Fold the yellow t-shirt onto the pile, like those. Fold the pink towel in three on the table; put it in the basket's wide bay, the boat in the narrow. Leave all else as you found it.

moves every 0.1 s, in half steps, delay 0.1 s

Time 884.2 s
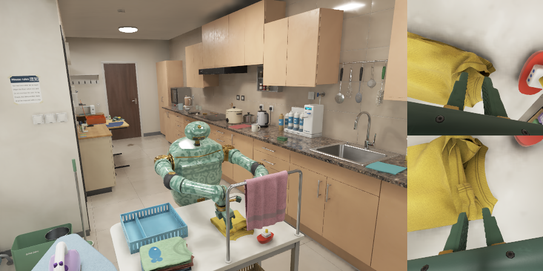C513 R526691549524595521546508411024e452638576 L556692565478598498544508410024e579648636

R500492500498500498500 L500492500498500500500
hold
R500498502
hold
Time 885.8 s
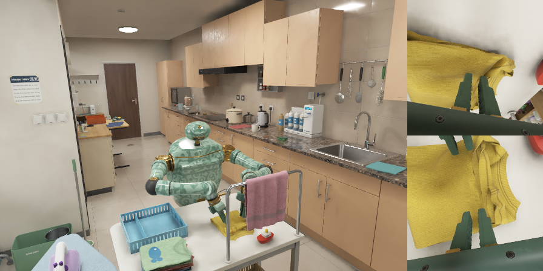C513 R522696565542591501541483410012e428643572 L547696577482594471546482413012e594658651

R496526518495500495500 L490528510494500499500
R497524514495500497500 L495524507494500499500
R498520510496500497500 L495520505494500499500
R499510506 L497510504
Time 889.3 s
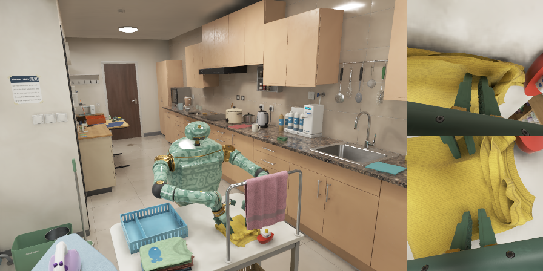C513 R529703554543590504541484410012e436649573 L552704565480594471546483413012e588663647

R487500526 L487500524
R486500528498500500500 L484500527498500500500
R486500530 L486500530
R485498534498500500500 L484498531498500500500
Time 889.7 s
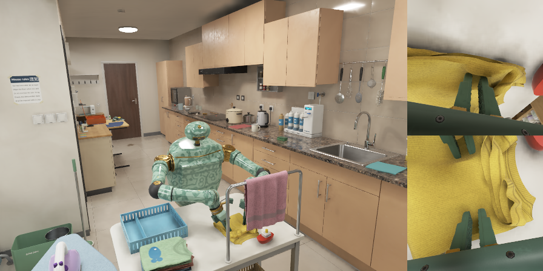C513 R526704559544590502541483410012e431649573 L550704570481593470547482413012e591664650

R483498533498500500500 L483498533
R481500535498500500500 L481500535498500498500
R481500535498500500500 L483500535
R482500537498500500500 L483500535498500500500
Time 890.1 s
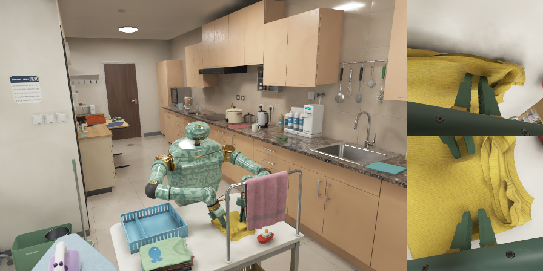C513 R523703566544590501540481411012e426649573 L546704577482593468547480414012e594664654

R482500537 L483500535498500500500
R483500535498500500500 L483500535
R481500533 L483500533
R484500531 L484500531500500498500
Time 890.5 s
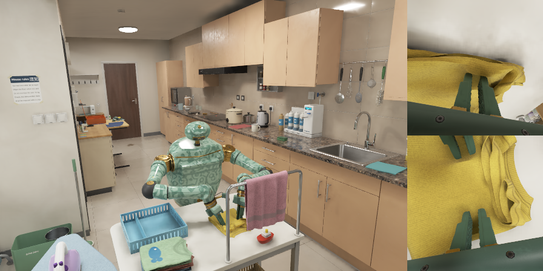C513 R519703573545589499540479411012e422649573 L543704584482593467547478414012e597665658

R486500530500500500500 L486500530498500498500e504508511
R487500526 L489500526
R487498522498500500500 L489500522
R493498513 L493498513500500500500
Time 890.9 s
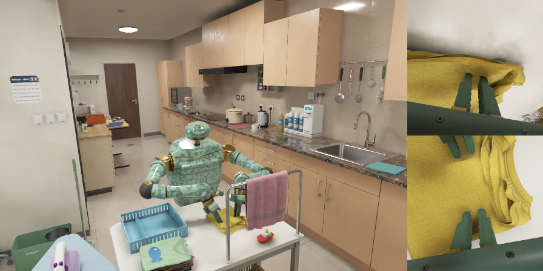C513 R516703579545589498540478411012e419649573 L540704590483592466547477415012e598666660

hold
hold
hold
L498500502
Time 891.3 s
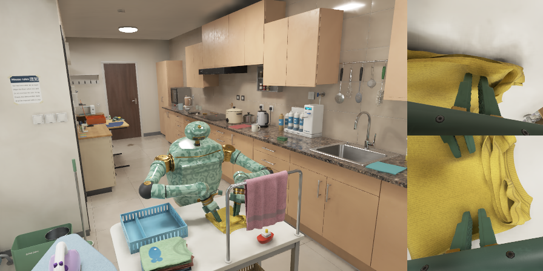C513 R515703581545589498540478411012e419649573 L539704592483592466547477415012e598666661

hold
R500500500502500500494 L500500502502500500500
R502498498504500501500 L500500502507502504500
R505498497507498504500 L498500500513502507500
R507496495511498504505 L498500500518504510500
R507494495513498505500 L500502502522504513500
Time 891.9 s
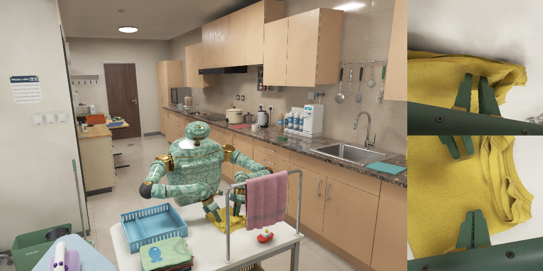C513 R516703581544590501541481411001e419649573 L539704592481594471546482413012e598665660

R507494495511498504500 L500502502520504512500
R507494497509498504500 L498500502516504509500
hold
L500500502
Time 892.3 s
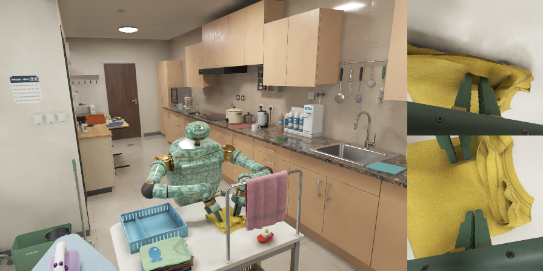C513 R517702579541591509542490410003e422649573 L539705592473595485544499410012e597664657

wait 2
L500500500
hold
L498502500
L498504500
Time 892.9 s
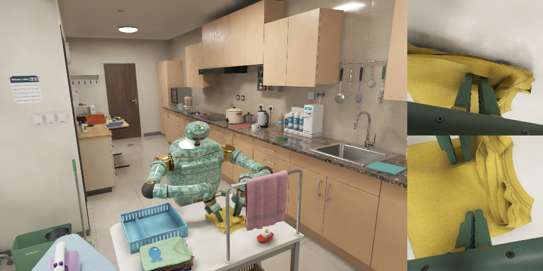C513 R517702579541591510542491410003e422649573 L539705592472595486544500410012e596664657

L498504500
L498504502
L498504502
hold
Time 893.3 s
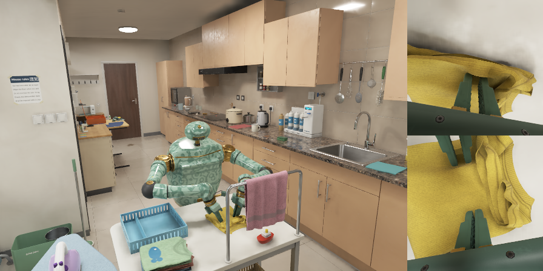C513 R517702579541591510542491410003e422649573 L538706592472595486544500410012e596664657

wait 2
R503500495 L498504500
R505500487
R507500483500500502500
R507500483 L498504502
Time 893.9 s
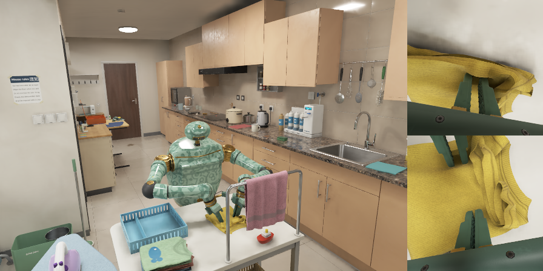C513 R518702578541591510542491410003e423649573 L538706592472595486544500410012e596664656

R510500482 L498506502
R510500482
R510500482 L498504500
R508500479
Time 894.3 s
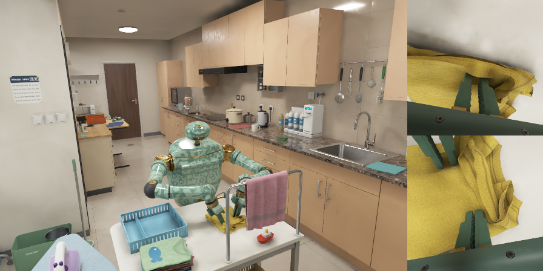C513 R520703574540591510543491410003e426648573 L538706592472595486544500410012e596664657

R510500480500500500500
R510500480502500500500
R510500480 L498506502
R510498482502500500500
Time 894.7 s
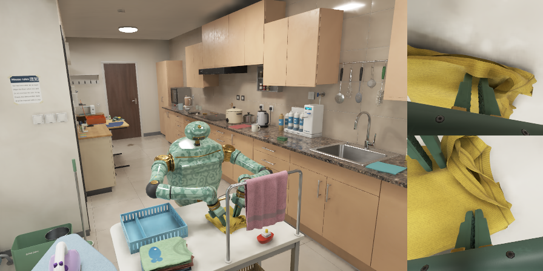C513 R522703569540591511543492410003e428648573 L538706592472595486544500410012e596664656

R509498484
R509500484
R507500483500500502500
R507498487502500502500
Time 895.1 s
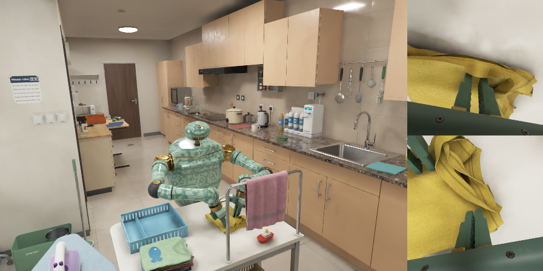C513 R524703565539591512543493410003e431648573 L538706592472595486544500410012e596664656

hold
hold
R498500500
hold
hold
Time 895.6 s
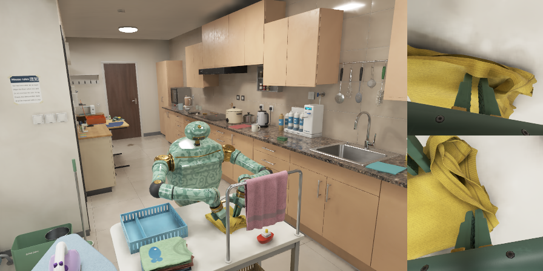C513 R525703564538591512543494410003e433648573 L538706592472595486544500410012e596664656

hold
R507500495500500498500
R514500493502498498500
R516502493504498499500
R515504495506498499500
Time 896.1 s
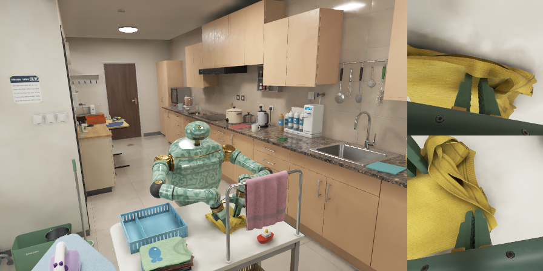C513 R526703563539591513543494410003e434648573 L538706592472595486544500410012e596664656

R511506496506498499500
R507506497504500501500
R502506500504500503500
R500506500
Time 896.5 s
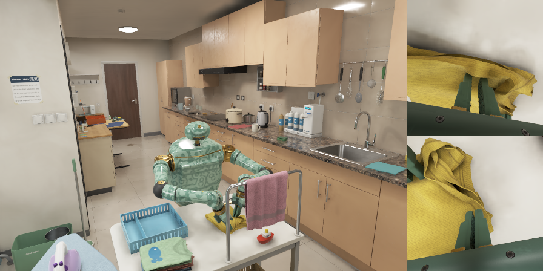C513 R529704562539590517544498410003e438650573 L538706592472595486544500410012e596664656

hold
hold
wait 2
R502502500
R502504500
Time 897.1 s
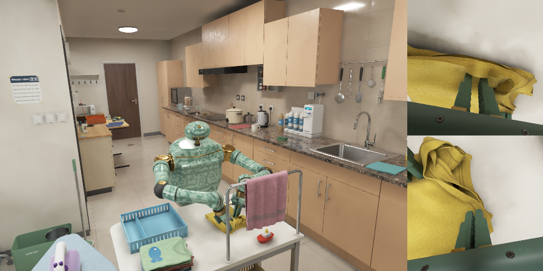C513 R529705562538591518544499410003e439650573 L538706592472595486544500410012e596664656

R502506502
hold
R502506500
hold
R502506502
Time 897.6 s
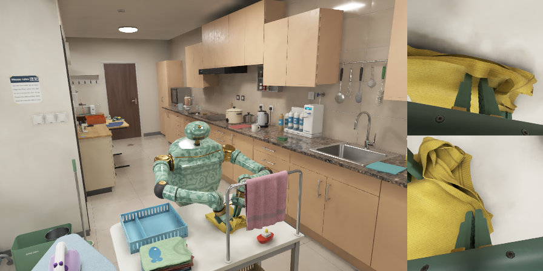C513 R529705562538591518544499410003e439650574 L538706592472595486544499410012e596664656

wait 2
R502508500
L500498500500500500494
L500496500498500500500
L498494498494498501505
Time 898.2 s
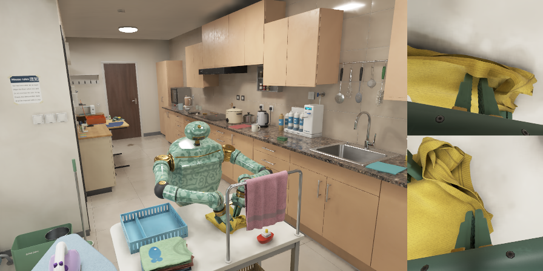C513 R529705562538591518544499410003e439650574 L538706592472595486544500410002e596664656

L500492498492498500500
L502490498494498501500
L501492496494498501500
L501496494494500501500
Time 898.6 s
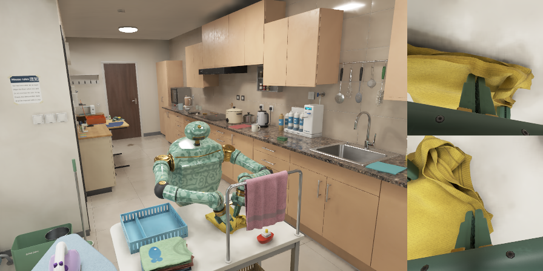C513 R529705562538591518544499410003e439650574 L538704592472594481545496411003e597664658

L504498489496500501500
L509498484496500501500
L511500478496500501500
L511500476
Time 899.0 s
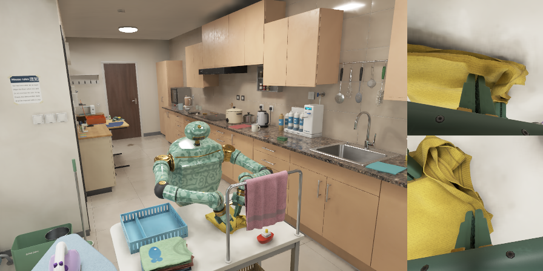C513 R529705562538591518544499410003e439650574 L539704589472593478546492411003e597665658

L511500474498500502500
L513500474496500501500
L513500476498498502500
L512500480
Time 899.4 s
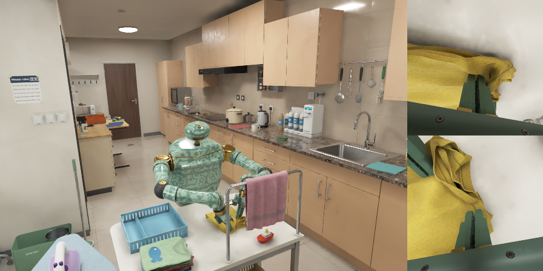C513 R529705562538591518544499410003e439650574 L542704584471592476546491411003e596665657

L512500480502500500500
L512500480
L510500480
L510500482500500500500
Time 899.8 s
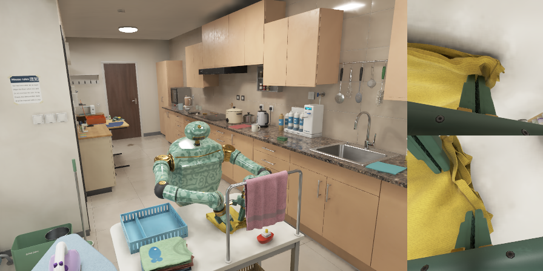C513 R529705562538591518544499410003e439650574 L544704579470593477546492412003e594665655

L509500484502500502500
L509500484
L509500484
L509498487
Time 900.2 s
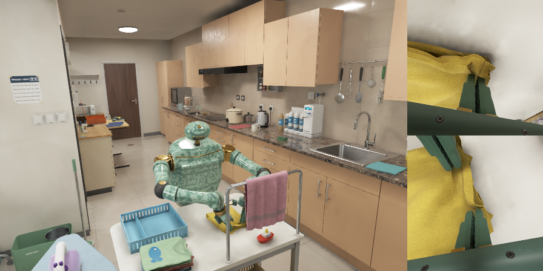C513 R529705562538591518544499410003e439650574 L546704576469592478546494411003e593665652

L505500495500500500500
L500500498
hold
hold
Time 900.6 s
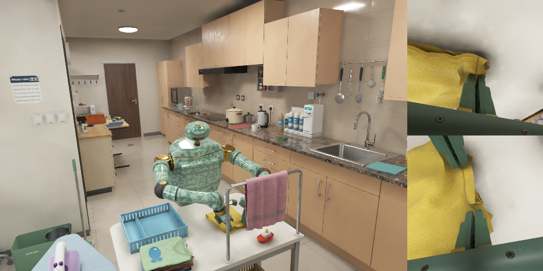C513 R529705562538591518544499410003e439650574 L547704574469592478546494411003e592664651

hold
hold
L502500500
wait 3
R500500502502500500540 L500494500502500498540
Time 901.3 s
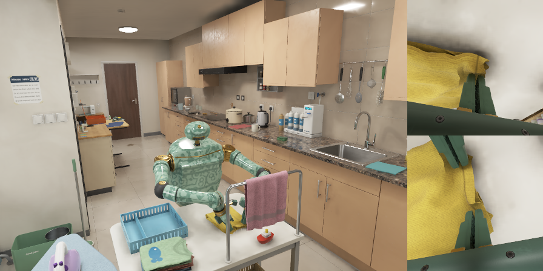C513 R529705562538591518544499410003e439650574 L547704574469592478546494411003e592664652

R500492502502500502540 L500488500502502498540
R498484502500500502539 L500482500502502498529
R497478504 L500476502504500499500
R493474503500500502500 L500474502504500499500
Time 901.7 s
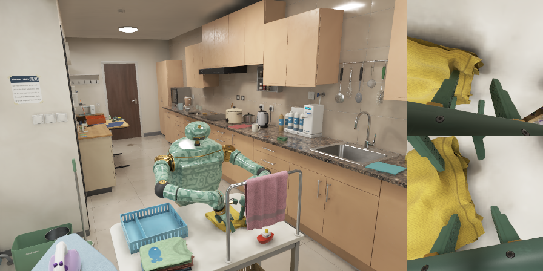C513 R529703562537591519544500410050e439649573 L548701574470593480545495411050e592662650

R491474504 L499476504505502497500
R488474508496498501500 L498478508503500496500
R483476513492498500500 L495480515501496494500
R477478522492498500500 L490480529499496494500
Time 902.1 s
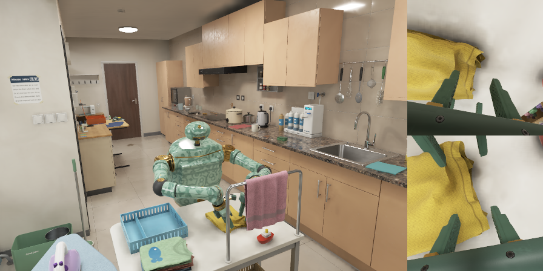C513 R527698564536592517545499411050e437645573 L547696575472594482545496411050e592658649

R471480531491498502500 L486482542499496494500
R464482538491498502500 L482484551501496494500
R461484543492498500500 L481486555501496494500
R461488543494498501500 L478490557501498494500
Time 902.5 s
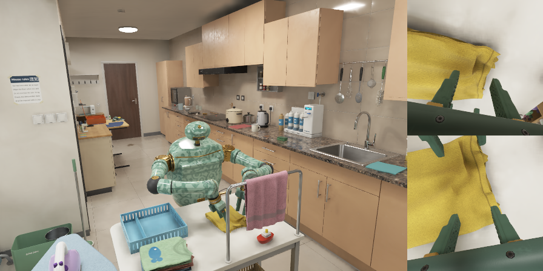C513 R520694570535593511546493412050e430642572 L544693584477595480548494413050e596655652

R463490542494498501500 L478492557501498494500
R468494537496498501500 L482494549501498496500
R473496531496500501500 L484496540500498498500
R484498517 L491498523
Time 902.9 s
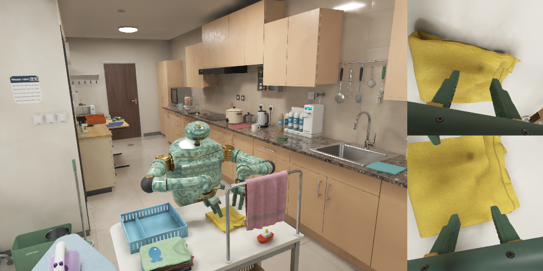C513 R513692579535593507547489412050e422640572 L540691595481596480550491414050e599653656

L496500509
R500500502
R500500502
hold
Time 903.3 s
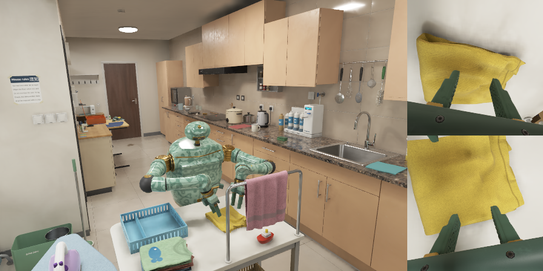C513 R512692580535594506547489412050e420640572 L540691596481596480550492414050e600652657

hold
hold
L498498502
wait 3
R496500511496498499488 L494500509496500497488
R492502521495498497500 L490502518495498495500
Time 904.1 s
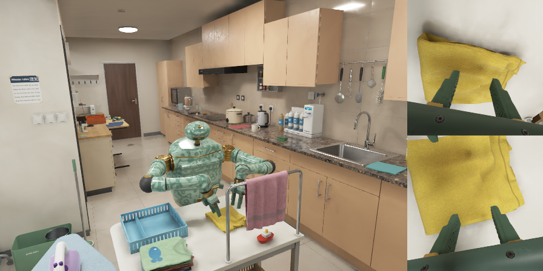C513 R512692580535594506547489412050e420640572 L539691596481596480550492414050e600652657

R488504530491498496500 L484506529493498495500
R487506536487498495500 L481508533489498494500
R484506542485498495500 L480510539487498493500e504514511
R483506546485496495500 L477512542487496491500
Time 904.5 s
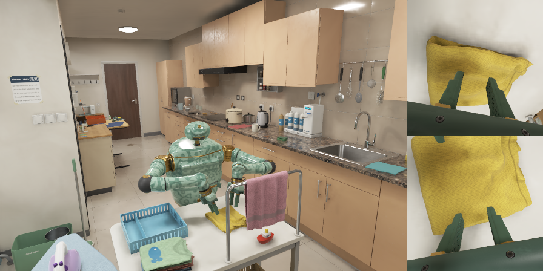C513 R510693586537593500548481414038e418640573 L536692602485595474550484415038e601653659

R482508547485496495500 L477512542487496491500
R483508546483498495500 L477510542487498491500
R483506544485498493500 L478510540489498492500
R484504540487496493500 L478510536489498494500
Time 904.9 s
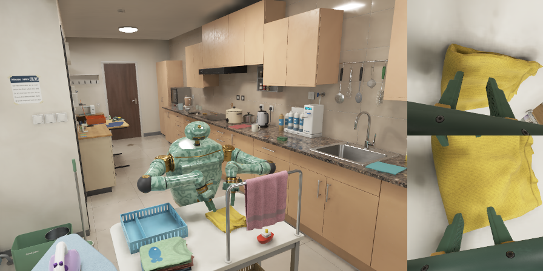C513 R506695596541591490549469418038e417640573 L532695611492593464551473418038e601654659

R486504532489498496500 L484508527491498494500
R491504525492498498500 L489506522495498495500
R495502513496498499500 L493504513
hold
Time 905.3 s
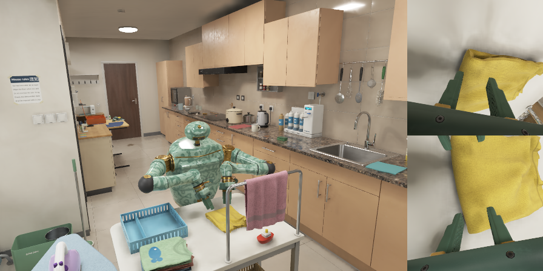C513 R504696603544588483549461422038e419640572 L528696617496591458551465422038e600654657

R500500502 L498500502500500500500
hold
hold
R500504500 L500504500
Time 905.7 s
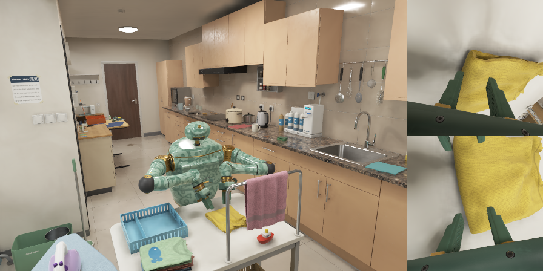C513 R504696603545588483549460423038e419640572 L528697617497590457551465422038e599655657

R500510498 L502512498
R501516496 L503518496
R503520496500502500500 L503522495
R503522496 L503522495
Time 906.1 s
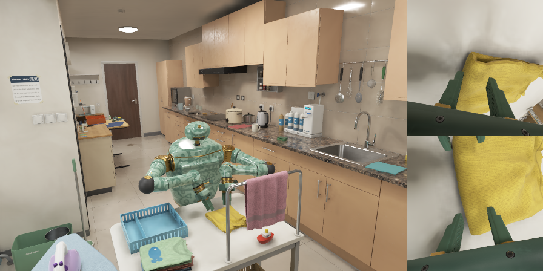C513 R504698603544588483549460422038e419642572 L528699617497590458551465422038e599657658

R503522495 L503522496
R501518496 L503520496498502500500
R500512498 L501514496
R500506500 L500506498
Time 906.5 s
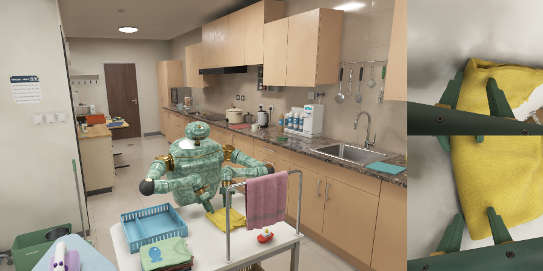C513 R504703601544588483548460422038e419645573 L529704616496590457551465421038e599661659

R500502500 L500502500
hold
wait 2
R500500500
R500502500 L500500500
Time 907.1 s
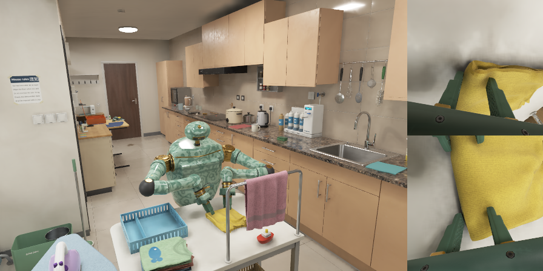C513 R504704601544588483548460422038e419646573 L529705615496590457551465421038e599662660

R502502500 L500502500
R502502500
R502502500
R502502500 L500500500
